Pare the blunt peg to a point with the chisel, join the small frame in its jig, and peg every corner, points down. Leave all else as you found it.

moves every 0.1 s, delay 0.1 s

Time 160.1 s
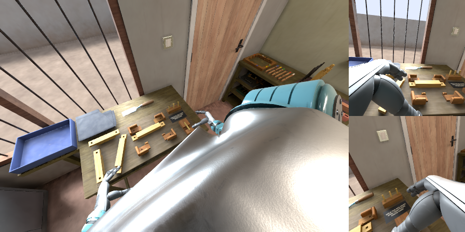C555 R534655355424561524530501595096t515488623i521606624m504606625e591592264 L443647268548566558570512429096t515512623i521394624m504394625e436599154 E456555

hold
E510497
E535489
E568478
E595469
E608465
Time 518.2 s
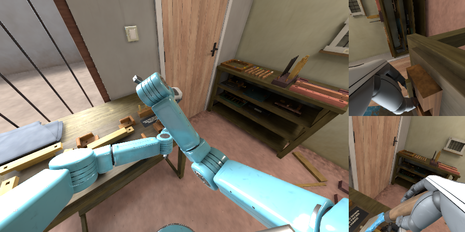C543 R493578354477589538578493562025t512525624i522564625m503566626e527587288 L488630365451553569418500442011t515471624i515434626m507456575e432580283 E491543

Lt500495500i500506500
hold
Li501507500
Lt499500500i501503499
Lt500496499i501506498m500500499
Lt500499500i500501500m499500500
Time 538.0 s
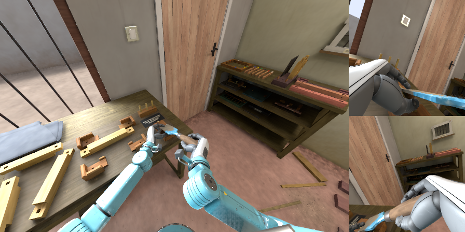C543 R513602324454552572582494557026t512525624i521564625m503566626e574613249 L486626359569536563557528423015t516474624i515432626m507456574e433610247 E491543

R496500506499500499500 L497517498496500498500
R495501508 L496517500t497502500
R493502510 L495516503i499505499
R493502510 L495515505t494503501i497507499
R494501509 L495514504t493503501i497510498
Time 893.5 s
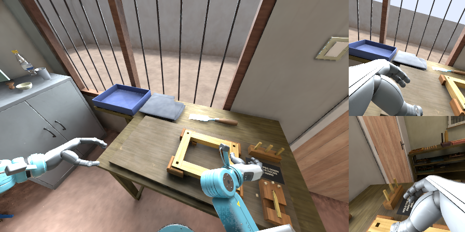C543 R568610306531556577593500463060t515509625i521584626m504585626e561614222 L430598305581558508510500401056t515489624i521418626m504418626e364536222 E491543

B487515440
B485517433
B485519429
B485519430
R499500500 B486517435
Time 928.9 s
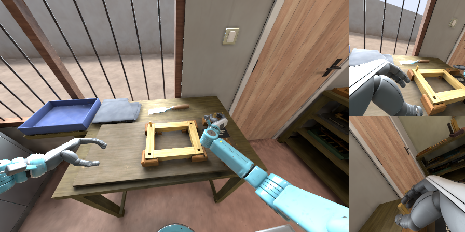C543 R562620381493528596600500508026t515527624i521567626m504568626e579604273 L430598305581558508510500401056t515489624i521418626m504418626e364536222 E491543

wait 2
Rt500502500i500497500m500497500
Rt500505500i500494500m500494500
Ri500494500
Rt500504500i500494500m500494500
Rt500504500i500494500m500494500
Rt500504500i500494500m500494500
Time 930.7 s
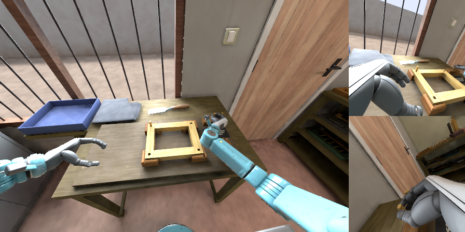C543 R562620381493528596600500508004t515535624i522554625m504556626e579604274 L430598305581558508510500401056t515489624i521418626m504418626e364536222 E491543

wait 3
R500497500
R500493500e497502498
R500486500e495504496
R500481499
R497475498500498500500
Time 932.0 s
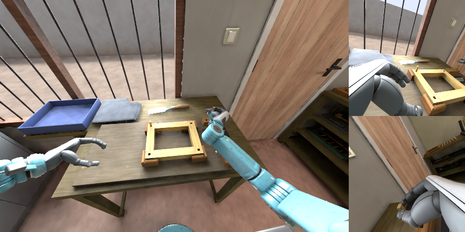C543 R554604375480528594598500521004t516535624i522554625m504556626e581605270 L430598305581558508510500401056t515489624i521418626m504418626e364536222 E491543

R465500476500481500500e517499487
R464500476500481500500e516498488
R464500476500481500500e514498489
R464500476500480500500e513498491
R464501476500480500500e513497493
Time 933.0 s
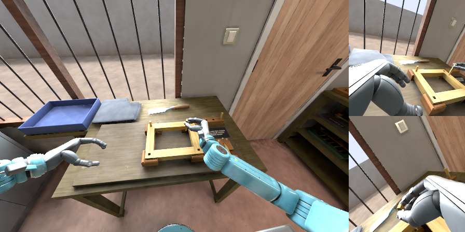C543 R514604349425528560562499578004t516535624i522554625m504556626e594603262 L430598305581558508510500401056t515489624i521418626m504418626e364536222 E491543

R463499477500480501500e503495508
R464500477500481500500e502495510
R464500478500481500500e500495513
R463500478500480500500t502521492m500494498
R462500478500480500500
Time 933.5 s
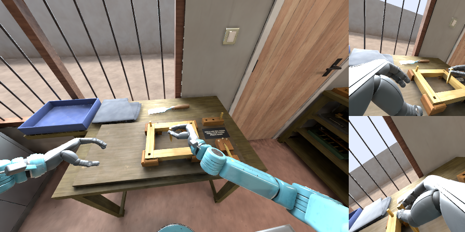C543 R494603336409528531532499595004t517535624i519555626m504554624e595600266 L430598305581558508510500401056t515489624i521418626m504418626e364536222 E491543

R462500477500480500500
R464501478499481500500
R467502480499483500500e491491522
R473504485500486500500e491492519
R480506488500490500500t500521492i501484493m501495497
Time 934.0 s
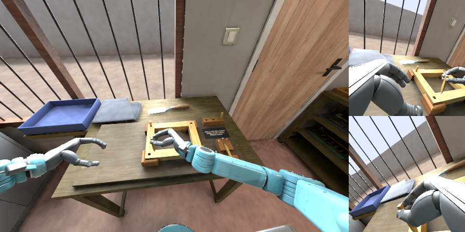C543 R475604324404528499499500600004t517535624i519555626m503554625e590598275 L430598305581558508510500401056t515489624i521418626m504418626e364536222 E491543

R489506493500494500500
R495505497500497500500
R498503499
hold
hold
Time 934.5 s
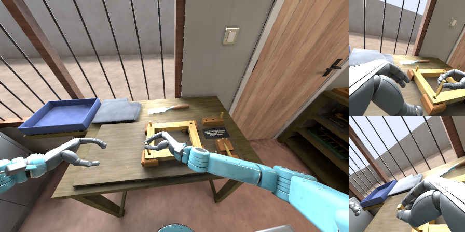C543 R471606321404527491491500600004t516535624i521554626m504555625e588597278 L430598305581558508510500401056t515489624i521418626m504418626e364536222 E491543

hold
R500503501501500502500
R500507502502500503500
R500512501502500503500
R500514501
R500514500501500501500
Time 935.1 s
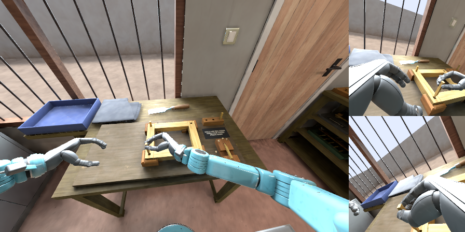C543 R471609321403525492491497600004t516535624i521554626m504555625e587600275 L430598305581558508510500401056t515489624i521418626m504418626e364536222 E491543

R500514500
R501515500
R501517500
R501515500
hold
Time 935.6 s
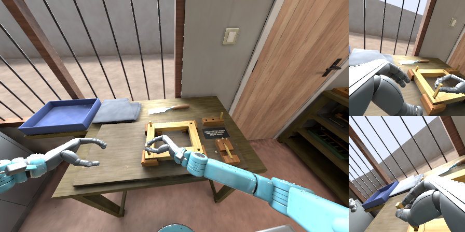C543 R470613322403522492490495599004t520536624i521555626m504555625e585603271 L430598305581558508510500401056t515489624i521418626m504418626e364536222 E491543

hold
hold
R501504500t499510497i499492497m500497499
R501501500t500499500i500499500m500499500
R500499500i500501500m500501500
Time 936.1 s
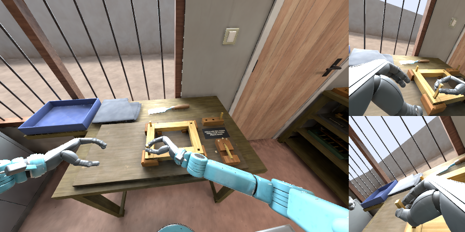C543 R471615321403523492491496599005t520536624i521555626m504555625e585603271 L430598305581558508510500401056t515489624i521418626m504418626e364536222 E491543

R500496500t500499500i500501500m500502500
R500488500t500499500i500502500m500502500
R500478500500500499500t500498500i500503500m500503500e507487517
R500474501499500494500t498491500i500512499m500509500e509477530
R500477499497500489500t497492500i500510499m500509500e507471534
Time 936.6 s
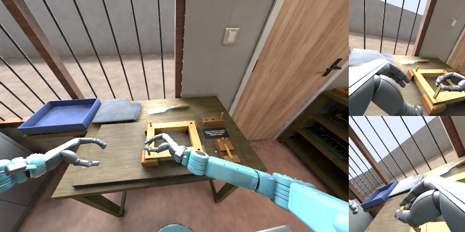C543 R471608321404525492491497600011t520532624i521559626m504559625e586600274 L430598305581558508510500401056t515489624i521418626m504418626e364536222 E491543

R499487489498500491500t496496500i500507499m500507500e504483519
R499496480t497499500
R499501485t498500500
R500500494
Rt499500500
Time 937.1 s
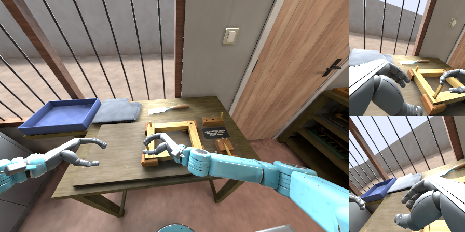C543 R470604316406534492491499600026t516526624i521568625m504568625e588594281 L430598305581558508510500401056t515489624i521418626m504418626e364536222 E491543

R500501500
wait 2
R500503500
R499505500
R499507499499500500500
R499509499
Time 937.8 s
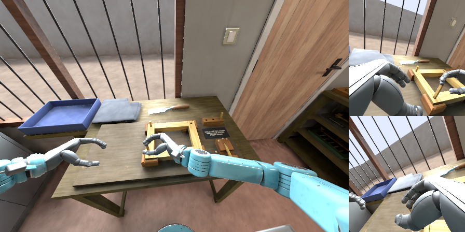C543 R470604316406534492491499600026t515526624i521568625m505567625e588595281 L430598305581558508510500401056t515489624i521418626m504418626e364536222 E491543

R499510499
R499512499
R499514499
R500514500m498501501
Rm497501501
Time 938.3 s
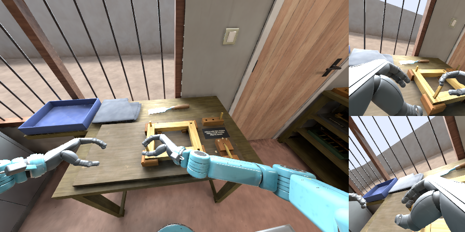C543 R469605315406533492490498600026t515526624i521568625m506567624e587596280 L430598305581558508510500401056t515489624i521418626m504418626e364536222 E491543

hold
hold
R502514502m496502502
R503515503
R503517504
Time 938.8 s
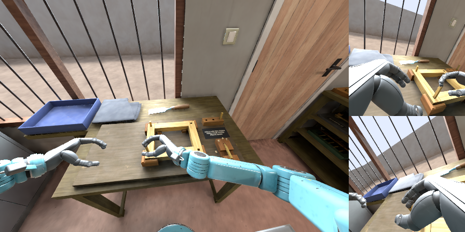C543 R469606315406532491490497599026t515526624i521568625m506566624e587597279 L430598305581558508510500401056t515489624i521418626m504418626e364536222 E491543

R503519503
R503521502m496502501
R503521502
R502522501m495501501
R501522501
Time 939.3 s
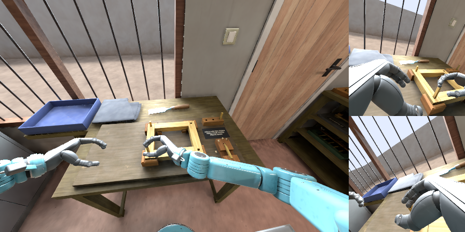C543 R470608316406532492490497599027t515526624i521568625m505568625e588598278 L430598305581558508510500401056t515489624i521418626m504418626e364536222 E491543

R501521500
R502520501
hold
R502516501
R502515500
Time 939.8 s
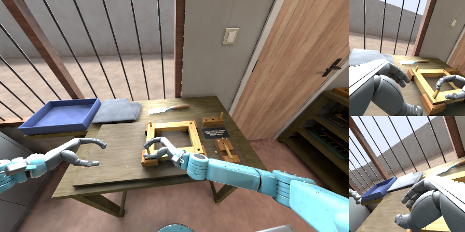C543 R470611316406532492490497599026t515526624i521568625m504567625e587599276 L430598305581558508510500401056t515489624i521418626m504418626e364536222 E491543

hold
hold
R502517500
R502519500
R502520499
R503520499
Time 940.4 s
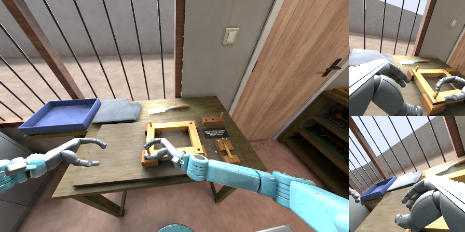C543 R470612316406532492490497599026t515526624i521568625m504567625e587599276 L430598305581558508510500401056t515489624i521418626m504418626e364536222 E491543

R503520500
R502519501
Rm496502502
hold
Rm496503502
hold
Rm496504502
R503515500
R503509500e503495506
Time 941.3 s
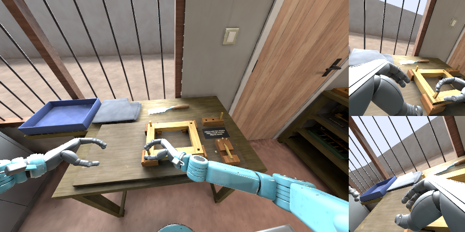C543 R470614316406532492490496599026t515526624i521568625m504566625e587600274 L430598305581558508510500401056t515489624i521418626m504418626e364536222 E491543

R505499502496502497500m496504502
R509488504497503497500
R516480507498506498500
R523475509498509499500m500500499
R531481512498513499500m503498498e518493494
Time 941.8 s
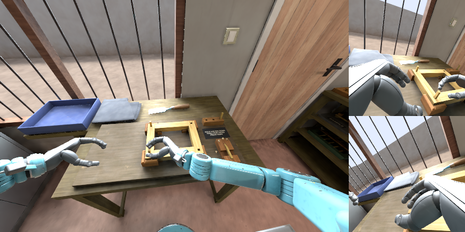C543 R474609317406535495495499600028t515526624i521568625m500571627e590597277 L430598305581558508510500401056t515489624i521418626m504418626e364536222 E491543

R537490516499516499500m503497498e519496487
R542497518499518499500m503498499e519499482
R543499518499519499500e517499482
R543500519499520499500e515498484
R542499519499520499500
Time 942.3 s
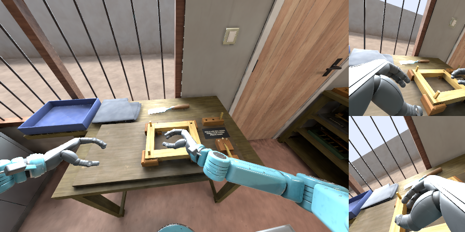C543 R494603326409537521523502597027t515526624i521568625m504568625e600594271 L430598305581558508510500401056t515489624i521418626m504418626e364536222 E491543

R543500519499520498500
R543500519499519498500
R542500519499519499500e508496493
R542499519499520499500e507496496
R542499519499520498500e504498498
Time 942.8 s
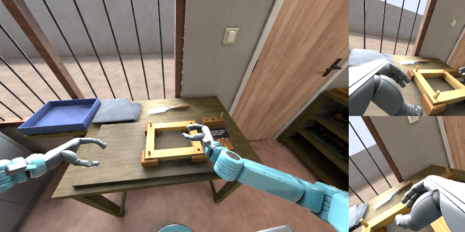C543 R517603337423540550555503583027t515526624i521568625m504568625e606593264 L430598305581558508510500401056t515489624i521418626m504418626e364536222 E491543

R541500519499520498500e503499498
R541500520499519498500e501499500
R542499520499520499500e500499501
R542500520498520499500e499500503
R541499520499520498500e497501504
